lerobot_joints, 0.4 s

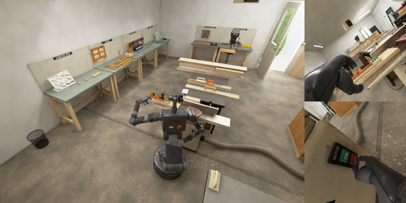R joints 9 36 -88 72 142 83 75, 244 -348 481, 95 -8 -29, -22 -85 -47, 0, tips 33 78 94, 28 110 121, 5 40 64, -10 38 59, -22 37 55. L joints 23 63 2 109 108 -49 -34, 497 294 1012, 43 -45 -78, -54 56 -62, 58, tips 15 -10 124, 21 -83 125, 4 -83 125, -12 -84 121, -28 -85 110. Torso joints 230. Base. Camera -1240 303 2289, 80 -2 -59, -4 -100 -1
{"right_j1.pos": 9.1, "right_j2.pos": 35.7, "right_j3.pos": -88.3, "right_j4.pos": 72.0, "right_j5.pos": 142.4, "right_j6.pos": 83.3, "right_j7.pos": 74.7, "right_grip.pos": 0, "right_thumb_x.pos": 33.1, "right_thumb_y.pos": 78.1, "right_thumb_z.pos": 93.9, "right_index_x.pos": 28.2, "right_index_y.pos": 110.0, "right_index_z.pos": 121.1, "right_middle_x.pos": 5.4, "right_middle_y.pos": 40.3, "right_middle_z.pos": 64.1, "right_ring_x.pos": -9.7, "right_ring_y.pos": 37.8, "right_ring_z.pos": 58.6, "right_little_x.pos": -22.1, "right_little_y.pos": 37.3, "right_little_z.pos": 54.5, "left_j1.pos": 23.2, "left_j2.pos": 63.3, "left_j3.pos": 1.7, "left_j4.pos": 108.8, "left_j5.pos": 107.6, "left_j6.pos": -49.3, "left_j7.pos": -33.8, "left_grip.pos": 60, "left_thumb_x.pos": 14.9, "left_thumb_y.pos": -10.2, "left_thumb_z.pos": 124.3, "left_index_x.pos": 21.1, "left_index_y.pos": -82.9, "left_index_z.pos": 125.1, "left_middle_x.pos": 4.2, "left_middle_y.pos": -82.8, "left_middle_z.pos": 125.5, "left_ring_x.pos": -12.0, "left_ring_y.pos": -83.6, "left_ring_z.pos": 121.2, "left_little_x.pos": -27.9, "left_little_y.pos": -85.0, "left_little_z.pos": 109.6, "t1.pos": 229.6, "forward.pos": 0.0, "left.pos": 0.0, "turn_left.pos": 0.0}

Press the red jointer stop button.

{"right_j1.pos": 4.6, "right_j2.pos": 35.8, "right_j3.pos": -89.7, "right_j4.pos": 77.0, "right_j5.pos": 139.5, "right_j6.pos": 90.1, "right_j7.pos": 75.2, "right_grip.pos": 0, "right_thumb_x.pos": 32.5, "right_thumb_y.pos": 77.6, "right_thumb_z.pos": 94.4, "right_index_x.pos": 28.4, "right_index_y.pos": 110.1, "right_index_z.pos": 121.3, "right_middle_x.pos": 5.5, "right_middle_y.pos": 39.7, "right_middle_z.pos": 64.6, "right_ring_x.pos": -9.9, "right_ring_y.pos": 38.1, "right_ring_z.pos": 59.0, "right_little_x.pos": -22.0, "right_little_y.pos": 38.0, "right_little_z.pos": 54.5, "left_j1.pos": 23.2, "left_j2.pos": 63.4, "left_j3.pos": 1.7, "left_j4.pos": 108.8, "left_j5.pos": 107.6, "left_j6.pos": -49.3, "left_j7.pos": -33.7, "left_grip.pos": 60, "left_thumb_x.pos": 14.8, "left_thumb_y.pos": -10.4, "left_thumb_z.pos": 124.3, "left_index_x.pos": 21.1, "left_index_y.pos": -83.0, "left_index_z.pos": 125.1, "left_middle_x.pos": 4.2, "left_middle_y.pos": -82.9, "left_middle_z.pos": 125.7, "left_ring_x.pos": -12.0, "left_ring_y.pos": -83.9, "left_ring_z.pos": 121.9, "left_little_x.pos": -27.9, "left_little_y.pos": -85.0, "left_little_z.pos": 109.6, "t1.pos": 229.1, "forward.pos": -0.2, "left.pos": 0.1, "turn_left.pos": 0.0}
